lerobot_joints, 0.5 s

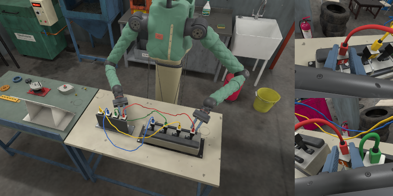R joints 3 35 -23 120 -150 32 5, 709 -166 1038, 80 52 -29, 54 -84 0, 24. L joints -4 51 -12 121 -148 33 18, 706 352 1056, 85 -34 -40, -37 -93 0, 25. Torso joints 899. Base. Camera 1519 291 2147, -66 -22 -72, -29 96 -2
{"right_j1.pos": 2.7, "right_j2.pos": 35.4, "right_j3.pos": -22.5, "right_j4.pos": 120.5, "right_j5.pos": -150.1, "right_j6.pos": 31.8, "right_j7.pos": 4.9, "right_grip.pos": 22, "left_j1.pos": -3.8, "left_j2.pos": 50.8, "left_j3.pos": -12.0, "left_j4.pos": 121.4, "left_j5.pos": -148.2, "left_j6.pos": 32.7, "left_j7.pos": 17.9, "left_grip.pos": 22, "t1.pos": 899.2, "forward.pos": 0.0, "left.pos": 0.0, "turn_left.pos": 0.0}

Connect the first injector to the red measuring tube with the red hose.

{"right_j1.pos": -0.6, "right_j2.pos": 42.9, "right_j3.pos": -17.6, "right_j4.pos": 131.2, "right_j5.pos": -147.2, "right_j6.pos": 43.7, "right_j7.pos": 10.2, "right_grip.pos": 22, "left_j1.pos": -12.3, "left_j2.pos": 61.3, "left_j3.pos": -3.5, "left_j4.pos": 130.4, "left_j5.pos": -142.8, "left_j6.pos": 37.9, "left_j7.pos": 23.3, "left_grip.pos": 22, "t1.pos": 899.3, "forward.pos": 0.2, "left.pos": -0.1, "turn_left.pos": 0.0}
